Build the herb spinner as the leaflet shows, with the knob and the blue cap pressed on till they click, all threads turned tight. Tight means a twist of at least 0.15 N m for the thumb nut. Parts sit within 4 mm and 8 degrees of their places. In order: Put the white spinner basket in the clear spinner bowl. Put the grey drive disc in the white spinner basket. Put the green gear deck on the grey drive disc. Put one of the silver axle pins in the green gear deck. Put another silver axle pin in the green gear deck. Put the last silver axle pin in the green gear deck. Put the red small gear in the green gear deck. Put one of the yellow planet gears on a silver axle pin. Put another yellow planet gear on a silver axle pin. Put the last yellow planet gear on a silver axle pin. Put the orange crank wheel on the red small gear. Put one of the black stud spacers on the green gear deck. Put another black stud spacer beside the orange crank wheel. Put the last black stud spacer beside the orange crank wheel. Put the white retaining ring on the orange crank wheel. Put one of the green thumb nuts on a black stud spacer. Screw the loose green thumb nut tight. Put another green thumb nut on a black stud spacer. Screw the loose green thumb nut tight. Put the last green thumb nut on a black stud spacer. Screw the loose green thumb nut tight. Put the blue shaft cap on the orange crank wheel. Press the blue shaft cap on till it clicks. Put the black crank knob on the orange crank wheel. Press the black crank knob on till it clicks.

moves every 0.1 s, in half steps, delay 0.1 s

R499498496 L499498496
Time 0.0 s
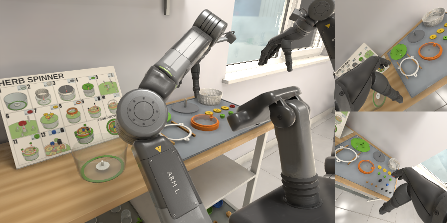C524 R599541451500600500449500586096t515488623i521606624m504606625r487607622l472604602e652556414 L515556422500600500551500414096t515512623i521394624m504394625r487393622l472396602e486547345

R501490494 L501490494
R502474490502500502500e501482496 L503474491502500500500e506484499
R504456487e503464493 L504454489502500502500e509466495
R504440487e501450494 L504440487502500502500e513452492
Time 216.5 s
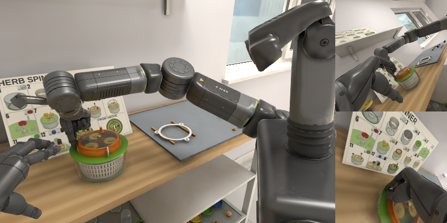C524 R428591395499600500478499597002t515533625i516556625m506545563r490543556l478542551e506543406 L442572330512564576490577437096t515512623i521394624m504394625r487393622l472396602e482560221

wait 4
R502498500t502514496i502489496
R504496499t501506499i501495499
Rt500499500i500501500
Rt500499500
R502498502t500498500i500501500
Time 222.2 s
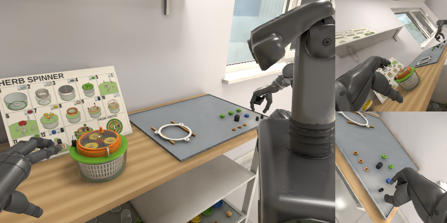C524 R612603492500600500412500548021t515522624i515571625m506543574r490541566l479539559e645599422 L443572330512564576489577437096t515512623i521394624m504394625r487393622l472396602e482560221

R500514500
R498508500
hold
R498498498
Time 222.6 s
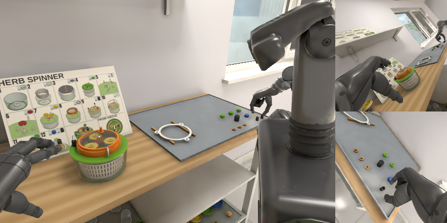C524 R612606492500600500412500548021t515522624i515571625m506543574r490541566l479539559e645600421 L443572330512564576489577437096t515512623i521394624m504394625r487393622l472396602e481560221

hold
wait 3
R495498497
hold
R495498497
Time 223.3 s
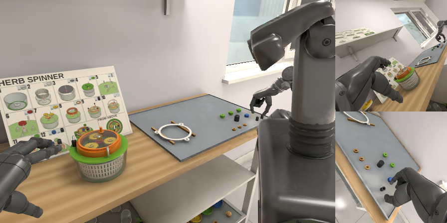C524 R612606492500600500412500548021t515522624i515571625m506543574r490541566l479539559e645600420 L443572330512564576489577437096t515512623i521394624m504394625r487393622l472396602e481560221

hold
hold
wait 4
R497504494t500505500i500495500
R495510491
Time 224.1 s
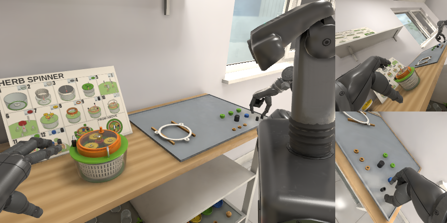C524 R611606491500600500412500548019t515523624i515570625m506543574r490541566l479539559e646601420 L443572330512564576489577437096t515512623i521394624m504394625r487393622l472396602e481560221

R494518489i500495500
R496520488t500504500i500495500
R497518492t500504500i500495500
R497512496t500504500i500494500
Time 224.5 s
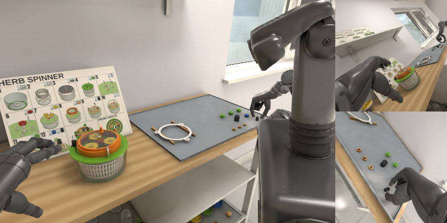C524 R611610489500600500412500548011t515528624i515565626m506543574r490541566l479539559e646602418 L443572330512564576489577437096t515512623i521394624m504394625r487393622l472396602e481560221

R498506498t500504500i501494500
Rt500504500i501494500
Rt500504500i501494500
Rt500500499i500498500
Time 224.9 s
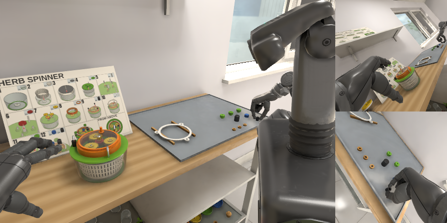C524 R611611489500600500412500548003t515532625i516558626m506543574r490541566l479539559e646604417 L443572330512564576489577437096t515512623i521394624m504394625r487393622l472396602e481560221

Rt501505498i501494497m500500499
R500496500t501511497i502489496m500500497r500500497l500500497
R500482500t501515496i502486495
R498466498i502487495m500500497r500500497
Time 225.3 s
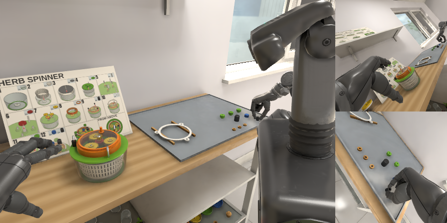C524 R611610489500600500412500548002t515533624i516556626m506544572r490541563l479539557e646603417 L443572330512564576489577436096t515512623i521394624m504394625r487393622l472396602e481560221

R493454495i502486495m500500497r500500497l501501498
R486450490500498500500t502514496m500500497l501501498
R477456483500494500500m500500497r500500497l501501498
R464466475500492500500m500500497l500500498e494496513
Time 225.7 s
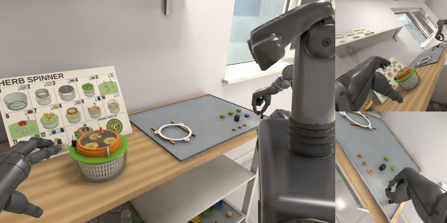C524 R609602488500600500412500547001t515534624i516556626m507544568r490541560l479540555e646599420 L443572330512564576489577437096t515512623i521394624m504394625r487393622l472396602e481560221

R441474457500488500500m500500497r500501497l500500498e493508507
R418478442500484500500
R406482432500480500500m500500497r500501498l500501498
R404482430500480500500
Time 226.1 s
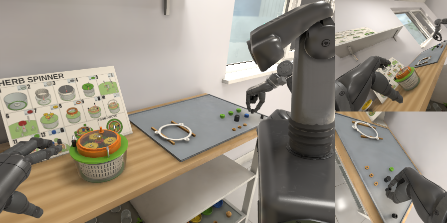C524 R594597477500600500407500537001t515534624i516556626m507544565r490541557l479541552e645600421 L443572330512564576489577436096t515512623i521394624m504394625r487393622l472396602e481560221

R404482430498480500500e489498520
R402480428498480500500m500501499r499501499l500501499e484496529
R404482430498480500500e479492536
R404482430500480500500e478486540
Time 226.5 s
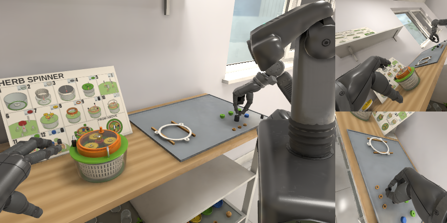C524 R577594465500600500403500526002t515534624i516556626m507545563r490542556l478542551e643599425 L443572330512564576489577437096t515512623i521394624m504394625r487393622l472396602e482560221

R404482430500480502500e473478545
R404482430498480502500e466468552
R402480430498480502500e459466559
R404482430498480500500
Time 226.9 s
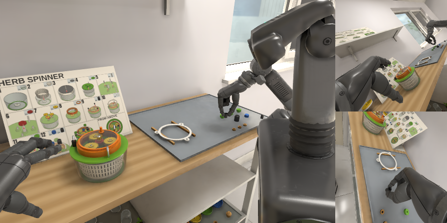C524 R558591451500600500401500512002t515534624i516556626m507545563r489542556l478542551e638595434 L443572330512564576490577437096t515512623i521394624m504394625r487393622l472396602e482560221

R404482432500480500500
R404482430500480502500
R404482430500480502500
R406482430498480502500
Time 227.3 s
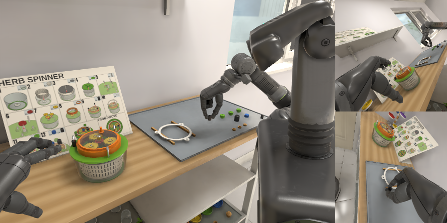C524 R538587437500600500400500498002t515534624i516556626m507545563r489542556l478542551e627584447 L443572330512564576490577436096t515512623i521394624m504394625r487393622l472396602e481560221

R406482430498480500500
R404480430500480500500
R404480430500480502500
R406482430500482502500
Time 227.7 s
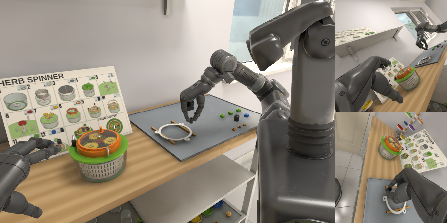C524 R516583421501600500402501482002t515534624i516556626m507545563r489542556l478542551e601569461 L442572330512564576490577436096t515512623i521394624m504394625r487393622l472396602e481560221

R408482429498482502500e387444514
R406480430498480502500
R406480432500480502500
R406482432500480502500
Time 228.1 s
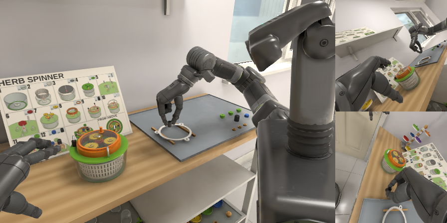C524 R497580407501600500405501469002t515534624i516556626m507545563r489542556l478542551e576558463 L442572330512564576490577436096t515512623i521394624m504394625r487393622l472396602e481560221

R408484431500480502500
R408486429500480502500
R408490429500480502500e391470460
R408492431498482502500
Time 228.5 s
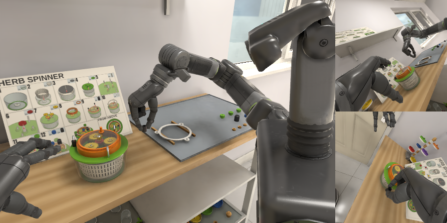C524 R480578395501600500410501457002t515534624i516556626m507545563r489542556l478542551e558552459 L442572330512564576490577436096t515512623i521394624m504394625r487393622l472396602e482560221

R409494433498482502500
R413498435500482502500
R434502452500486502500
R461504472500492502500
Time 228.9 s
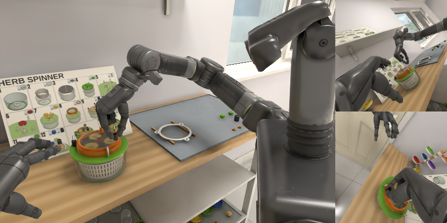C524 R460578380501600500416501445002t515534624i516556626m507545563r489542556l478542551e534549447 L442573330512564576490577437096t515512623i521394624m504394625r487393622l472396602e482560221

R486506490498496502500
R498506498
Rt503514496r500501500
hold
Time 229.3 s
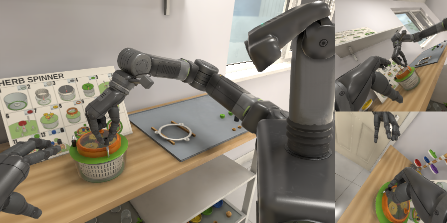C524 R457579379500600500417500444002t515534624i516556626m507545563r489543556l478542551e532550446 L442572330512564576490577437096t515512623i521394624m504394625r487393622l472396602e482560221

hold
hold
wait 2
R504498501
R507498503
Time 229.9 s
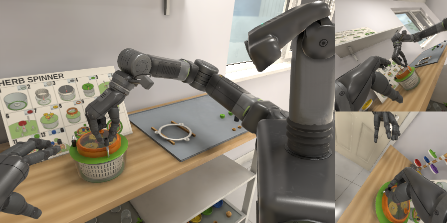C524 R457579379500600500417500444002t516534624i516556626m507545563r490543556l478542551e532550446 L442572330512564576490577437096t515512623i521394624m504394625r487393622l472396602e482560221

R507498503
hold
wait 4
R502500502
R503504504
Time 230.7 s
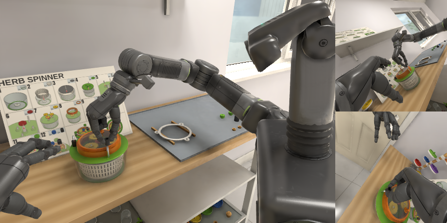C524 R458579379500600500417500444002t516534624i516556626m507545563r490543556l478542551e533550446 L442572330512564576490577437096t515512623i521394624m504394625r487393622l472396602e482560221

R503508504
R503510504e502500502
R502510502
R502508502
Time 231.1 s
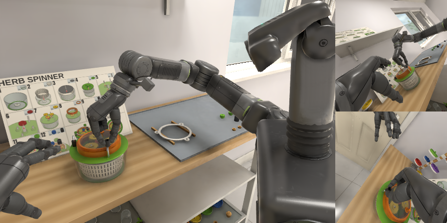C524 R458581380500600500417500444002t516534624i516556626m507545563r490543556l478542551e533551447 L442572330512564576490577437096t515512623i521394624m504394625r487393622l472396602e482560221

R502510502
R502510502
R502510500
R502510500
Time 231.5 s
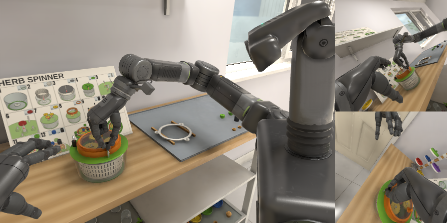C524 R458584380500600500417500444002t516534624i516556626m507545563r490543556l478542551e533552447 L442572330512564576490577437096t515512623i521394624m504394625r487393622l472396602e482560221

R502510500
R502510502
R502510502
R504510501
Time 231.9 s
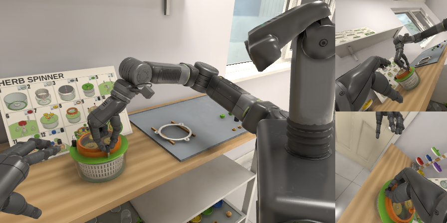C524 R458586380500600500417500444002t516534624i516556626m507545563r490543556l478542551e533553447 L442572330512564576490577437096t515512623i521394624m504394625r487393622l472396602e482560221

R504510501t501513495
R502510502
R502510500
R502510500
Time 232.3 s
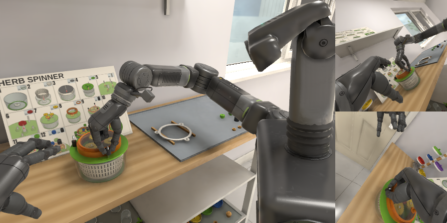C524 R458588380500600500417500444002t515534624i516556626m507545563r490543556l478542551e533554448 L442572330512564576490577437096t515512623i521394624m504394625r487393622l472396602e482560221

R502510502
R502510502
hold
R502502502
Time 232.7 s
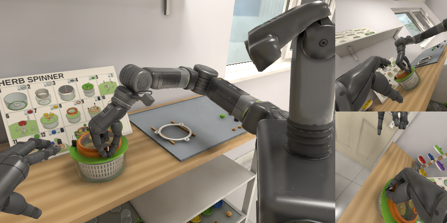C524 R458591380500600500417500444002t515534624i516556626m507545563r490543556l478542551e533555448 L442572330512564576490577437096t515512623i521394624m504394625r487393622l472396602e482560221

hold
R502498502
hold
hold
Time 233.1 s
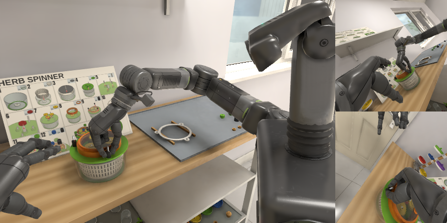C524 R458591380500600500417500444002t515534624i516556626m507545563r490543556l478542551e533555448 L442572330512564576490577437096t515512623i521394624m504394625r487393622l472396602e482560221

hold
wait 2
Rt501513496
Rt500506499i501493498
R502496500t500499500i500501500
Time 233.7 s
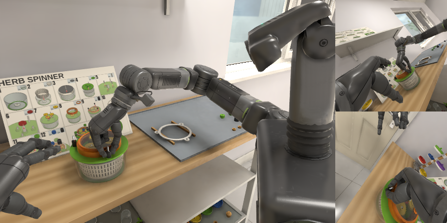C524 R458591380500600500417500444003t515533624i516556626m507545563r490543556l478542551e533555448 L442572330512564576490577437096t515512623i521394624m504394625r487393622l472396602e482560221

hold
Rt501499500i500502500
Rt501498500i500502500
Rt500497500i499503500
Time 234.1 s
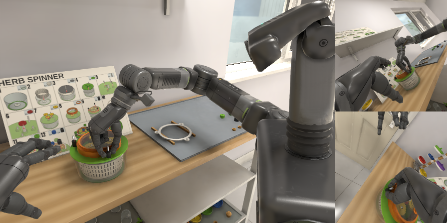C524 R458590380500600500417500444006t515531624i516559626m507545563r490543556l478542551e533555448 L442572330512564576490577437096t515512623i521394624m504394625r487393622l472396602e482560221

R504494501t500491500i499511500m500501503r500500503l500500502
R504490501t500491500i499512499m500500505r500500504l501498505
R502472502t500495500m500497506r500499504l501496505
R502454502i500504500m500498506r500498506l501498504
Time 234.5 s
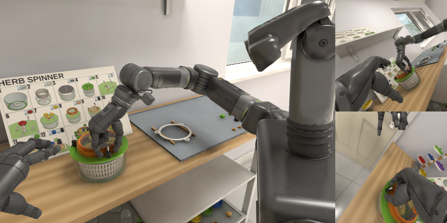C524 R458588380500600500417500444020t515522624i515570625m507544568r490543560l478540555e533554448 L442572330512564576490577437096t515512623i521394624m504394625r487393622l472396602e482560221

R504446501m499500505l500500503
R509450505m499501504r500498503l500500503
R516464510500502500500m500500502r500500502
R523476517500506500500m500500502r500500502
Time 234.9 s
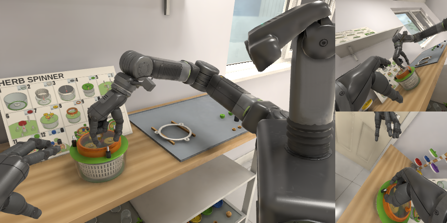C524 R459579381500600500417500444020t515522624i515572626m506543573r490540565l478539559e534551447 L442572330512564576490577437096t515512623i521394624m504394625r487393622l472396602e482560221

R545488531500510500500
R567494550500512500500e565500540
R585498564500516500500e588506547
R594500568500518500500e596514546
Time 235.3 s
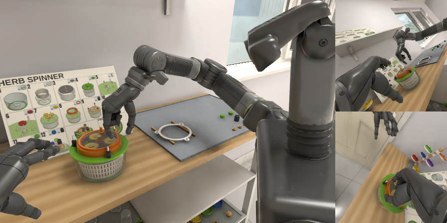C524 R468578388499600500414499450020t515522624i515572626m506543574r490541566l478539559e541551452 L442572330512564576490577437096t515512623i521394624m504394625r487393622l472396602e482560221

R596504568500518498500e602520541
R594504568500518498500e607524536
R594508568500516498500e610528527
R594508568500516500500
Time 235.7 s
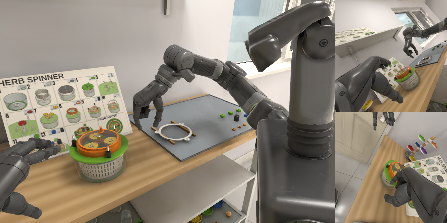C524 R489579403500600500407500463020t515522624i515572626m506543574r490541566l478539559e568556462 L442572330512564576490577437096t515512623i521394624m504394625r487393622l472396602e482560221

R594510568502518500500
R593514566502518498500
R593514566500518498500
R594512568500518498500
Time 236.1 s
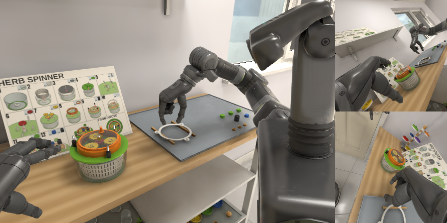C524 R508582417499600500403499475020t515522624i515572626m506543574r490541566l478539559e592565462 L442572330512564576490577437096t515512623i521394624m504394625r487393622l472396602e482560221

R594512568500518498500
R593514566502518500500
R593514566500518500500e605558457
R593512566500518500500e593562449
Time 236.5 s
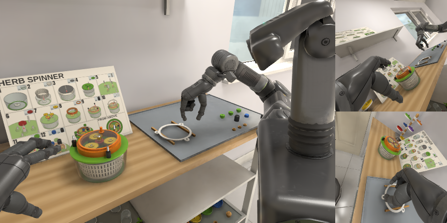C524 R525585428499600500401499486020t515522624i515572626m506543574r490541566l478539559e610573458 L442572330512564576490577437096t515512623i521394624m504394625r487393622l472396602e481560221

R593512566500518498500e579562447
R594512568502518498500
R592514569502518498500
R592514569500518498500
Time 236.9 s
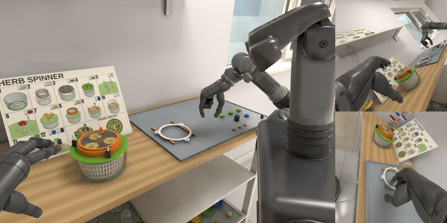C524 R546588444499600500400499500020t515522624i515572626m506543574r490541566l478539559e631587443 L443572330512564576490577437096t515512623i521394624m504394625r487393622l472396602e481560221

R591514567500518498500e546540444
R591512567502518500500e538538447
R589512567502518500500e531532453
R589514567500518498500e528526457
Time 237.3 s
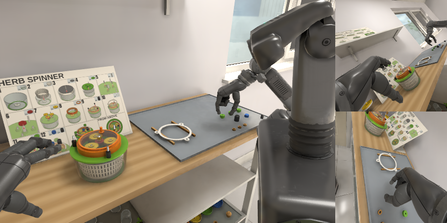C524 R563591456499600500401499511020t515522624i515572626m506543574r490541566l478539559e638593435 L443572330512564576490577437096t515512623i521394624m504394625r487393622l472396602e482560221

R591512567500518498500e521518464
R593514566500518498500e521512466
R591512567502518500500e518508471
R589512567502518500500e511506480
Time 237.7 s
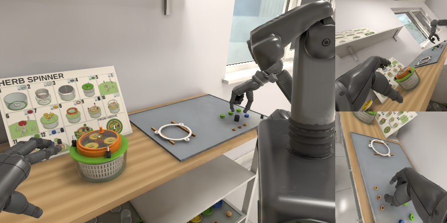C524 R581594469499600499403500523020t515522624i515572626m506543574r490541566l478539559e643598427 L443572330512564576490577437096t515512623i521394624m504394625r487393622l472396602e481560221

R589512567502518498500
R589514567502518498500
R592514569500518498500
R589512567500518500500
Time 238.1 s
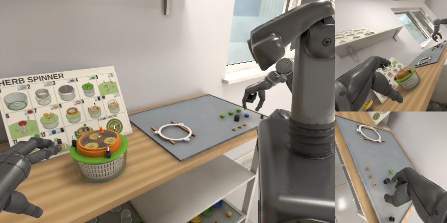C524 R602597485499600499407500537020t515522624i515572626m506543574r490541566l478539559e645597423 L443572330512564576490577437096t515512623i521394624m504394625r487393622l472396602e481560221

R585512564502518500500e499488508
R578516559502516498500
R555518542502512498500
R535518527
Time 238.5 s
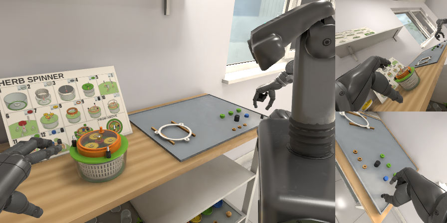C524 R618601496499600499412500547020t515522624i515572626m506543574r490541566l478539559e645594425 L443572330512564576489577437096t515512623i521394624m504394625r487393622l472396602e481560221

R514518512502504498500
R505518505
R500516502
R498514500
